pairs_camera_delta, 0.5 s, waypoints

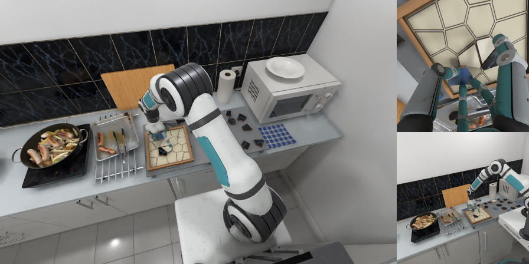R -223 22 938, 0 59 81, -88 38 -27, 31, tips 0 -23 147, 89 -29 145, 14 20 147, -14 19 147, -89 -29 145. Base. Camera 898, 0 -59 -81

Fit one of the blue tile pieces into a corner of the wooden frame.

position x=-56 y=-2 z=+19 rotation rx=+0.1 ry=-11.5 rz=-15.2 grip=-15 thumb thumb_x=+0 thumb_y=+9 thumb_z=-4 index index_x=+1 index_y=+0 index_z=+0 middle middle_x=-5 middle_y=-7 middle_z=-4 ring ring_x=+5 ring_y=-6 ring_z=-4 little little_x=+0 little_y=+0 little_z=+0
